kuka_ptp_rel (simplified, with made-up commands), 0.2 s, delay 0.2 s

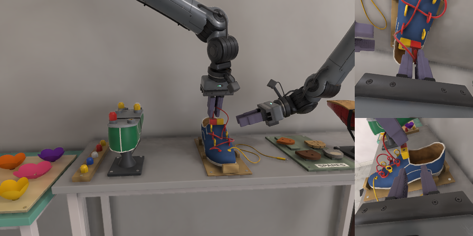R joints 40 24 -104 42 12 55 -133, 453 -85 106, 8 95 -31, 100 -9 0, 30. L joints 56 11 -101 79 -56 -47 154, 439 14 141, 33 3 -94, -9 100 0, 12. Torso joints 654. Base. Camera -310 172 311, 97 -5 -24, -6 -100 -2

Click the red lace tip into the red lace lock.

R: PTP_REL {A1 0.02, A2 -0.03, A3 0.01, A4 -0.08, A5 -0.01, A6 0.04, A7 0.01}
L: PTP_REL {A1 0.24, A2 -0.02, A3 1.84, A4 -1.13, A5 -2.20, A6 3.17, A7 -0.42}
L: GRIP(11.9)
